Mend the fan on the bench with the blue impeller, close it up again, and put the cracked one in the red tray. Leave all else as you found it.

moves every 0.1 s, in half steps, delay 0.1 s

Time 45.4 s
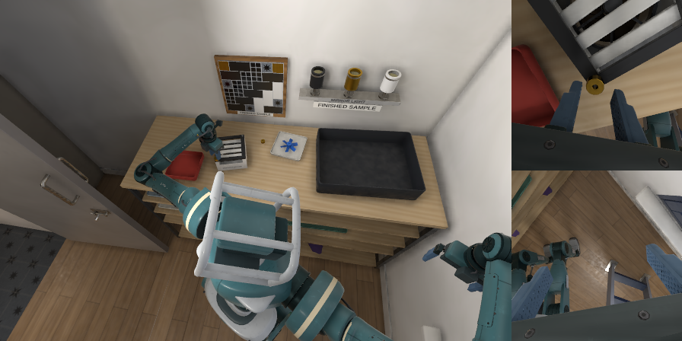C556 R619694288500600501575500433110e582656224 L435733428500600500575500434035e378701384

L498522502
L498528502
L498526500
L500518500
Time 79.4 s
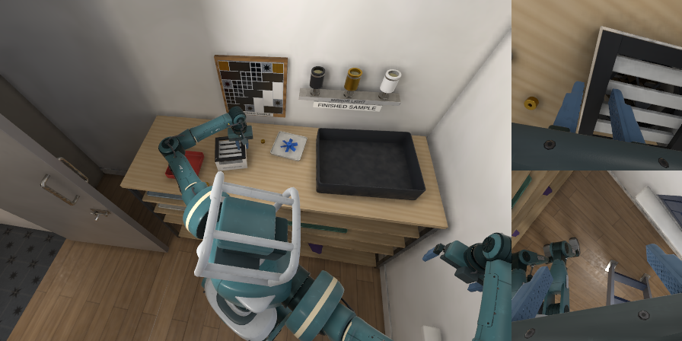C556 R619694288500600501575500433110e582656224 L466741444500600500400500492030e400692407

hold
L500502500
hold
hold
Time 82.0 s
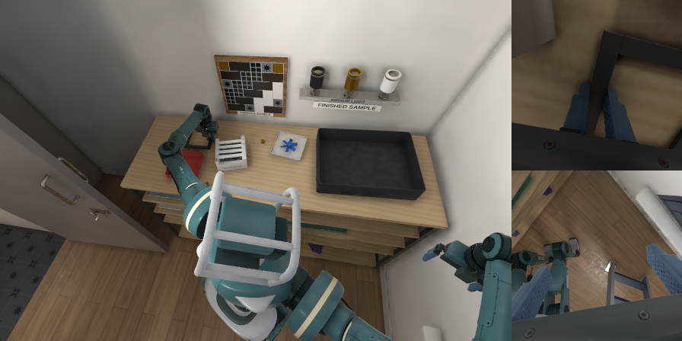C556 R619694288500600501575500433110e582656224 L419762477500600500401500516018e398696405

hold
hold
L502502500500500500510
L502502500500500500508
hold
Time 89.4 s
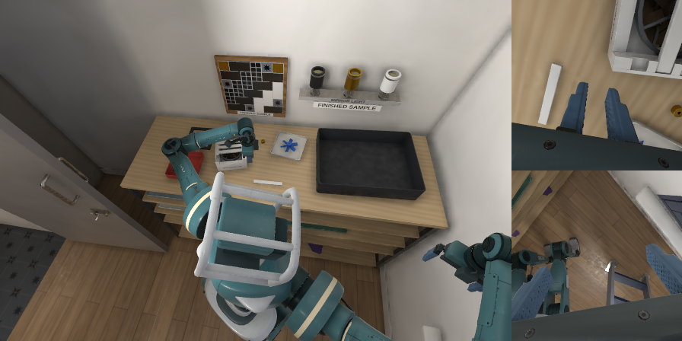C556 R619694288500600501575500433110e582656224 L473738427500600500502500600022e401694407

L421506565502488500500
L440510549502492502500
L463510531502496502500
L486506514500498500500
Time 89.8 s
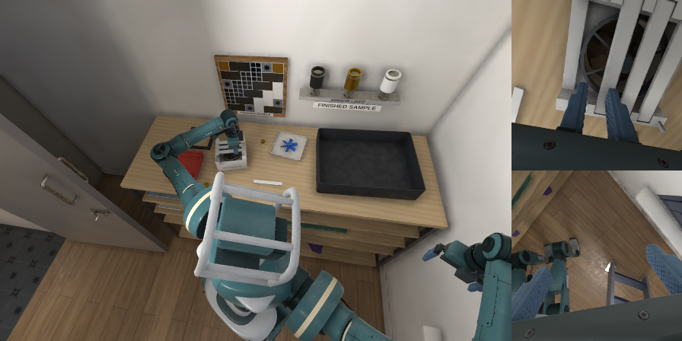C556 R618694288500600501575500433110e582656224 L457740440500600500494500600022e393693401

L497502504
hold
hold
L502504500
L502510500
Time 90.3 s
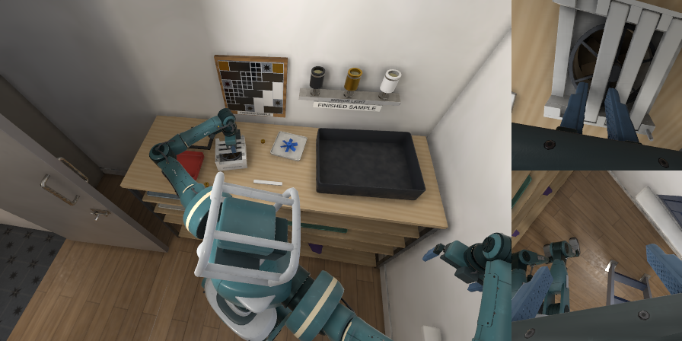C556 R619694288500600501575500433110e582656224 L455741442500600500493500600022e392693401

L502512500
L502512500
L500510500
L500508500500498500478
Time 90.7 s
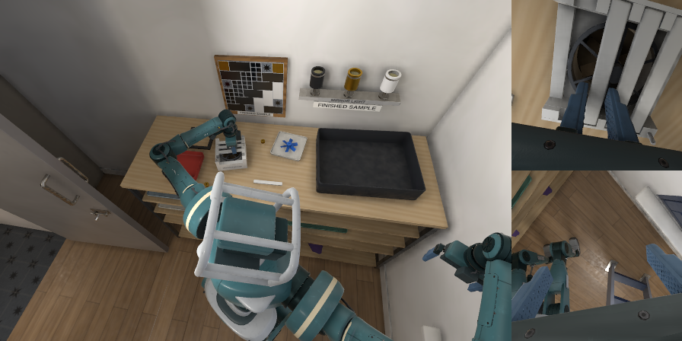C556 R619694288500600501575500433110e582656224 L455743442500600500493500600022e392693401

L500506500
L500504502
hold
hold
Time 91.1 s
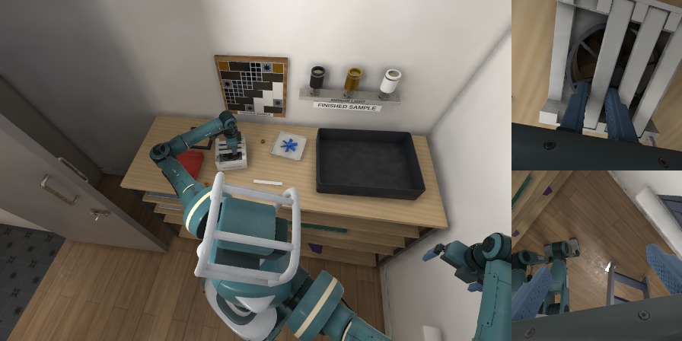C556 R619694288500600501575500433110e582656224 L455744442500600500492500600022e392693401

hold
hold
hold
hold
L500478500
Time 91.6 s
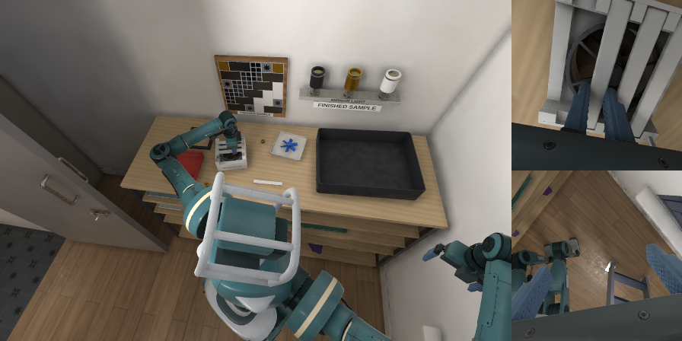C556 R619694288500600501575500433110e582656224 L455744442500600500492500600017e392693401

L502460498500502500500
L518460489
L536474477500506500500
L567488460500510500500e532498527
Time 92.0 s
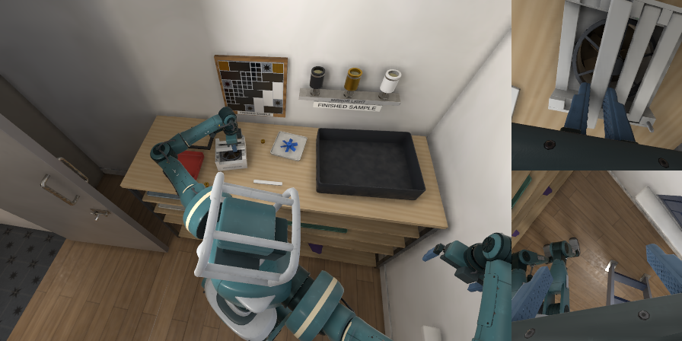C556 R618694288500600501575500433110e582656224 L458738441501600500493500600017e393693402

L590496445500514500500e547498536
L605500436500514500500
L608504434500514500500
L606512434500516500500
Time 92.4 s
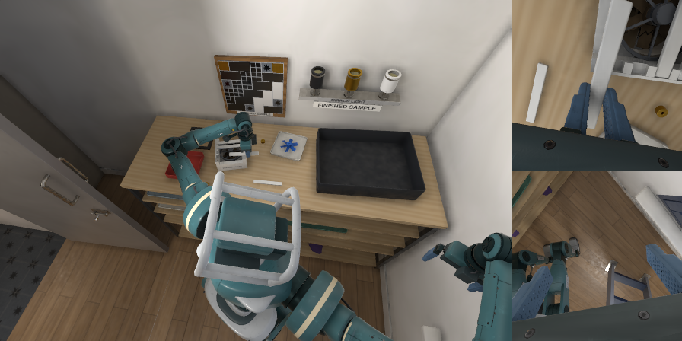C556 R619694288500600501575500433110e582656224 L476737429500600500503500600017e402693408

L601528437500516500500
L592554444498514500500
L576576453498510500500
L550590467500506498500e543528509
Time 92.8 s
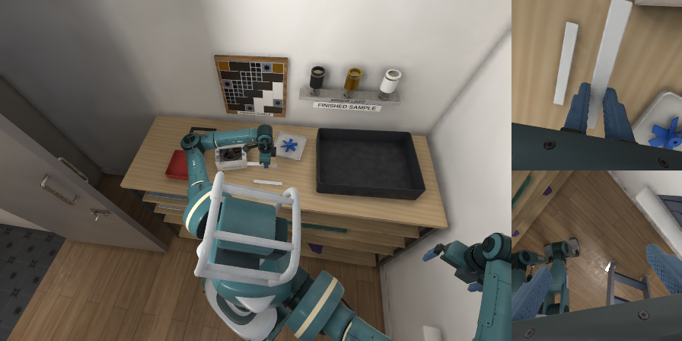C556 R619694288500600501575500433110e582656224 L496745417499600500513500599017e419697416

L527590482500504498500
L511570494
L502546498
L500520500
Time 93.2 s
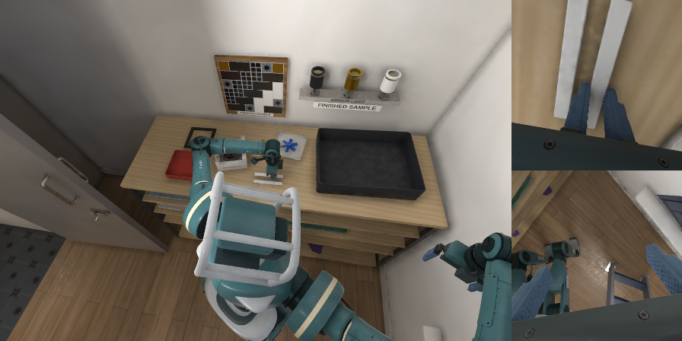C556 R619694288500600501575500433110e582656224 L501761413500600500516500599017e426703417

hold
hold
hold
L500502502500500500510
L500502502500500500508
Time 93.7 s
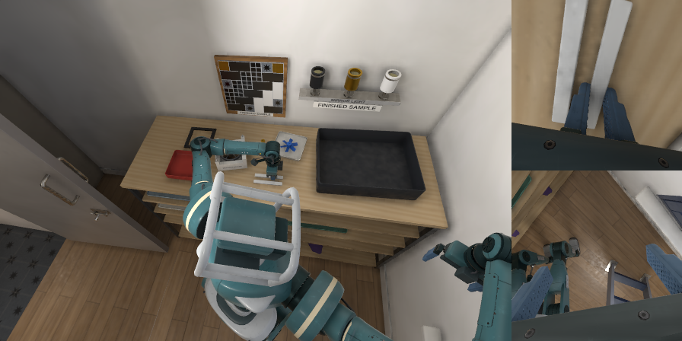C556 R619694288500600501575500433110e582656224 L502762413500600500516500599017e426704417

hold
L498502500
L498490500
L498466502
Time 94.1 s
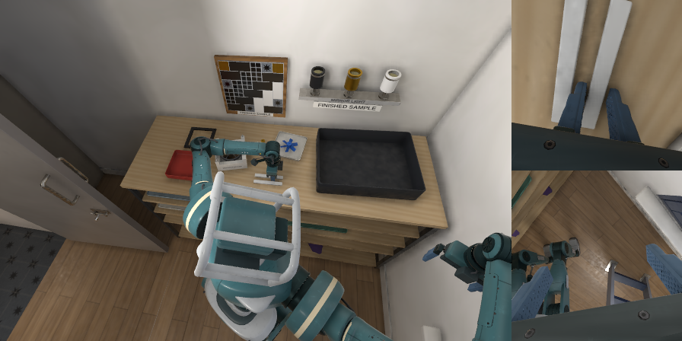C556 R619694288500600501575500433110e582656224 L501762413500600500516500599025e426704417

L490436511
L475414520500496500500
L454412535500492500497
L433426550500490500500
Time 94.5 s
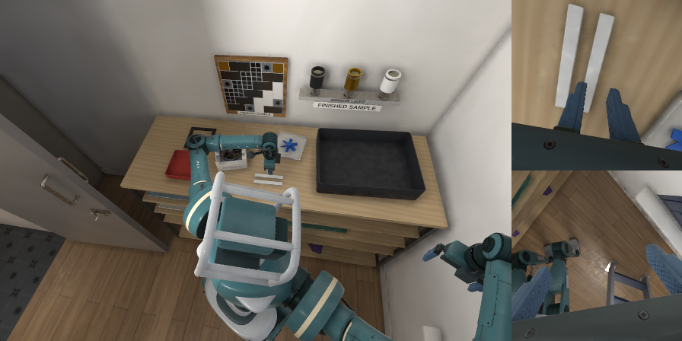C556 R619694288500600501575500433110e582656224 L498748416500600500514500599024e423700417

L417450562500488500500
L411470567500488500500
L406486570500488502500
L406496572500486502500
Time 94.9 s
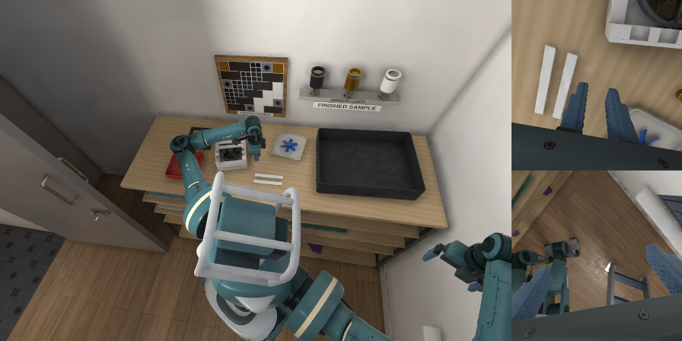C556 R619694288500600501575500433110e582656224 L481739429501600500506500600022e410695412

L406502572500486500500
L406504572500488500500
L417506562502488500500
L438510547502490502500
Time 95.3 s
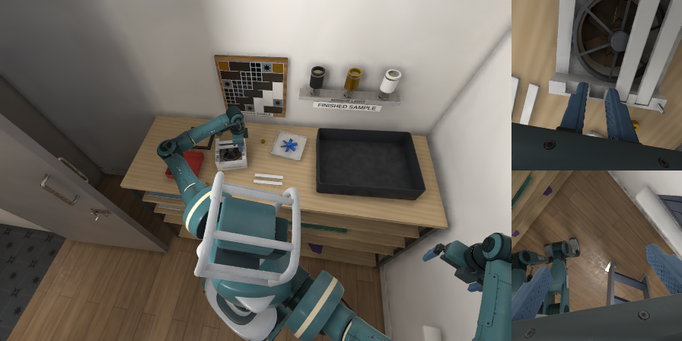C556 R619694288500600501575500433110e582656224 L461739444501600500496500600022e398694406

L461510530
hold
hold
hold
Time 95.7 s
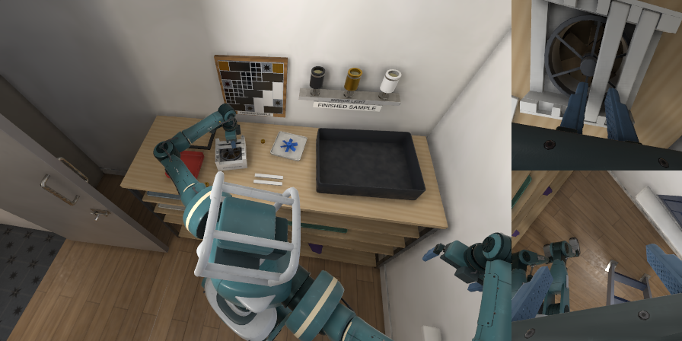C556 R619694288500600501575500433110e582656224 L455741449500600500493500600022e395694404

hold
L500500500
L500502500
L500508502
L502512502
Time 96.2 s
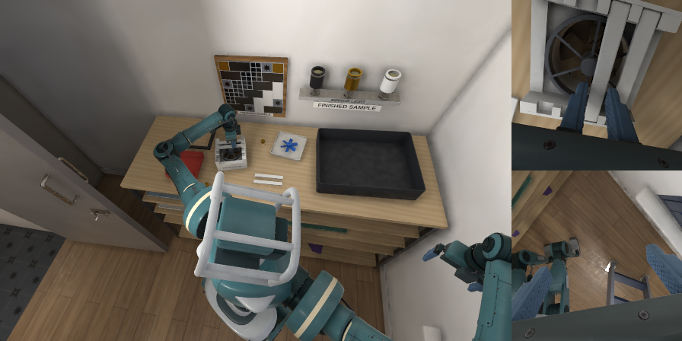C556 R619694288500600501575500433110e582656224 L455741449500600500493500600022e395694404

L502512500
L500510500
L498510500
L500508500500498500478
